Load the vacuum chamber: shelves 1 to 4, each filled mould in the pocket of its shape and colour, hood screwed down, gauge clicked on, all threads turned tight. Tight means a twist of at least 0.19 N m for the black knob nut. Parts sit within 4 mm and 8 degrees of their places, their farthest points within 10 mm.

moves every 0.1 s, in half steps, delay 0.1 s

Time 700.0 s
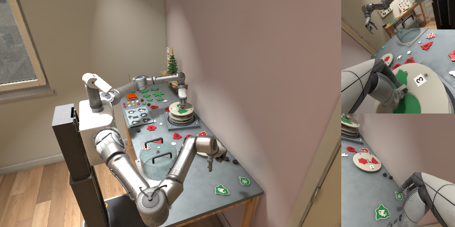C532 R554702449500600500571500570052t511504634i517598636m507547580r489543571e481667363 L518723638500600500486500599000t517460633i518438636m507451568r489453560e436667637

L496498497t504461478
Lt504461478
Lt504461478i509544471
Lt504461478
Lt504461478
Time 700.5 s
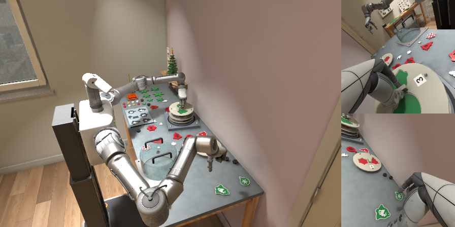C532 R554702449500600500571500570052t511504634i517598636m507547580r489543571e481667363 L518723637500600500486500599000t517460633i518438636m507451568r489453560e436668637

L498498500t504461478
L498504502494500497500t504461479
L496512501488500496500t504461479
L496516501t504461479
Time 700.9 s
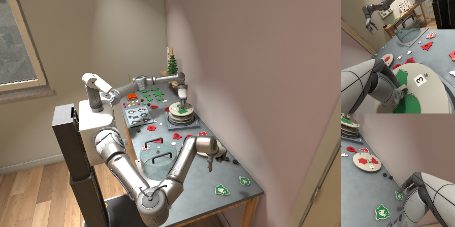C532 R554702449500600500571500570052t511504634i517598636m507547580r489543571e481667363 L518724638501600496486504599000t517460633i518438636m507451568r489453560e436669637

L498516502494500499500t504461479
L498512500t504461479
L496512499t504461479
Lt504461479
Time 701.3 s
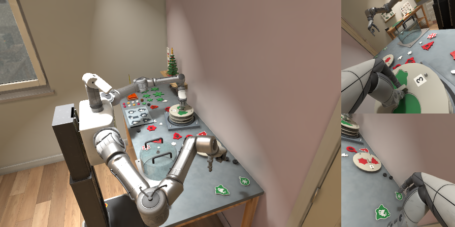C532 R554702449500600500571500570052t511504634i517598636m507547580r489543571e481667363 L518728638501600494486507599000t517460633i518438636m507451568r489453560e437671636

Lt504461479
Lt504461479
Lt504461479
L498498498t503470486i507536481
Lt501489496i502513495
Lt500500499i500499500
Lt500500499
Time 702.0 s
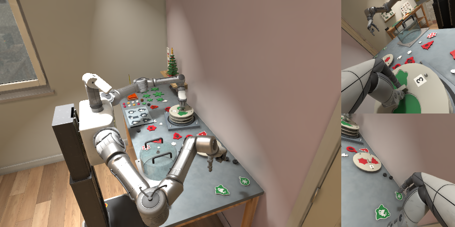C532 R554702449500600500571500570052t511504634i517598636m507547580r489543571e481667363 L518728638501600494486506599000t517461634i518438636m507451568r489453560e437671636

Lt500500499i500499500
Lt500500501
Lt500502500i500498499
Lt499506500i499494499m500501503r500501503
L496498499t499508500i499492499m500501505r500503507
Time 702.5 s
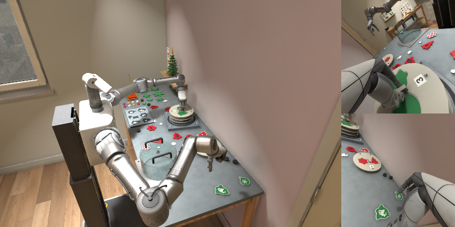C532 R554702449500600500571500570052t511504634i517598636m507547580r489543571e481667363 L518728638501600494486506599003t516463634i518436636m507451568r489453560e437671636

Lt499505501i499495500m500501508r500503507
L496496499t499503501m500501507r500502507
L496486499t499502500i499498500m500499504
L498474500m500500502r500500503
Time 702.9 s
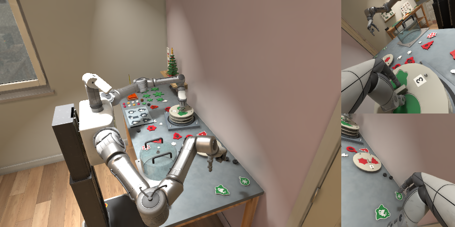C532 R554702449500600500571500570052t511504634i517598636m507547580r489543571e481667363 L518728638501600494486506599013t515470634i517428635m507453575r489456568e437671636

L498468500m500500502
L496470499t500501500m500500502
L496480497m500500502
Lm500500502
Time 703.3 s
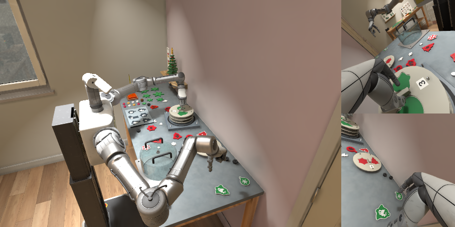C532 R554702449500600500571500570052t511504634i517598636m507547580r489543571e481667363 L518722638501600494486506599016t515472634i516426635m507453578r489456571e436669637

hold
L498498500
R500500500t500502500i499499500 L498496500
R508506503t501505500i500496500 L498484500504500501500
R521518507 L494470497508498501500
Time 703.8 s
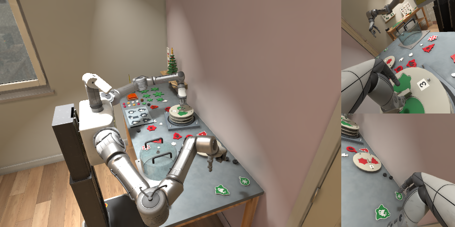C532 R554702449500600500571500570051t511505634i516597636m507547580r489543571e481667364 L518722638501600494486506599016t515472634i516426635m507453580r489456571e437668637

R544538517t500502500i500499500 L483460493510480502500
R565556522t500506500i500495500m500500498r500500498e531538525 L467458489508458501500e417468542
R580570531t500501500i500499500m500500501r500500501e561568564 L451460486504438501500e383462549
R592576534t500505500i500495500m500500499r500500499e563584576 L442464483500426500500e368458544
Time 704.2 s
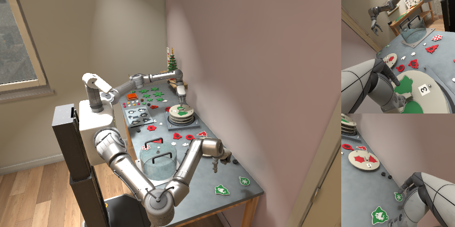C532 R565711453500600501571500570043t512510634i516592636m507547579r489544570e490676371 L514714637500600501468499595016t515472634i516426635m507453580r489456571e421661644

R596586537498498500500t500498500i500501500m500500501r500500501 L438472480498420500500e363458534
R598584533 L439470478496420497500e373448521
R598584533 L438468480498420498500
R596586533 L438472480498420498500
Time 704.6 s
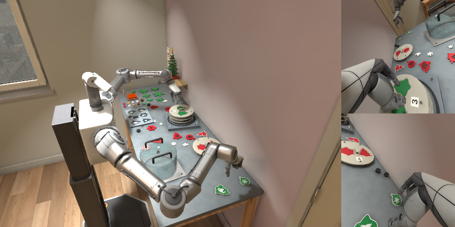C532 R584729460499600500570501571044t512510634i516592636m507547580r489543571e501690388 L503708633500600501423499564016t515472634i516426635m507453580r489456571e395651649

R590574532501500496500t500499500 L444470479498426498500
R579566528 L450476480496436497500
R558548519 L464482486496452499500
R537530512 L477490492498470500500
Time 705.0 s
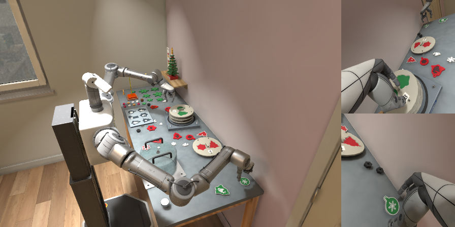C532 R600742466498600500570501571045t512509634i516593636m507547580r489543571e508695403 L493703630500600501403500524016t515472634i516426635m507453580r489456571e381644648

R517512505 L488494496500486500500
R504502501
hold
L498498498
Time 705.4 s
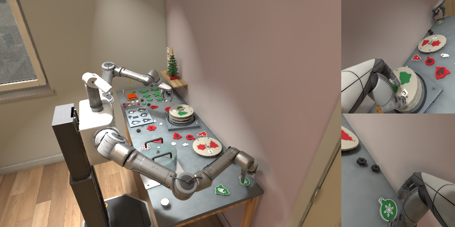C532 R605746468500600500570500571045t512509634i516593636m507547580r489543571e510696409 L490702629500600500401500510016t515472634i516426635m507453580r489456571e378642648

hold
hold
R500498498
hold
hold
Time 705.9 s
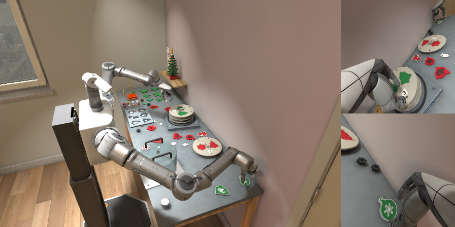C532 R606746467500600500570500571045t512509634i516593636m507547580r489543571e511696409 L490702629500600500401500510016t515472634i516426635m507453580r489456571e378642648

hold
R498510500500504500500
R496526499500506498500
R496536499502508498500
R496538499502508498500i500499500
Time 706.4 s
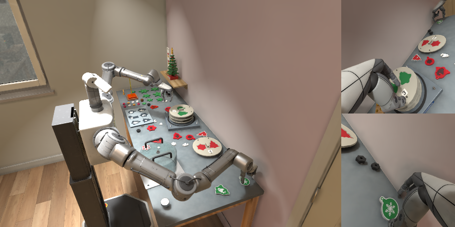C532 R605750468501600500572499569045t512509634i516593636m507547580r489543571e510697409 L490702629500600500401500510016t515472634i516426635m507453580r489456571e378642648

R496534499t501503500i500496500
R496526499
R498512498t501503500i500496500
R498504498t501503500i500495500
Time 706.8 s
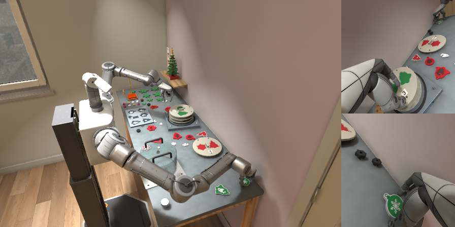C532 R605756468501600501574499567040t512511634i516589636m507547580r489543571e509701410 L490702629500600500401500510016t515472634i516426635m507453580r489456571e378642648

hold
Rt501503500i500495500
Ri500495500
Rt500499500i500499500
Rt500504500i501495499m500500499r500500498
Rt500505500m500500496r500500497
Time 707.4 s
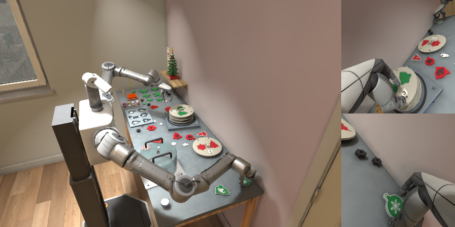C532 R605756468501600501574499567038t512512634i516585636m507547580r489543571e509701410 L490702629500600500401500510016t515472634i516426635m507453580r489456571e378642648

Rt500507500i500494499r500500497
Rt500506500i500495500m500500497r500500497
Rt500506500m500500497r500500497
Rt500506500m500500497r500500497
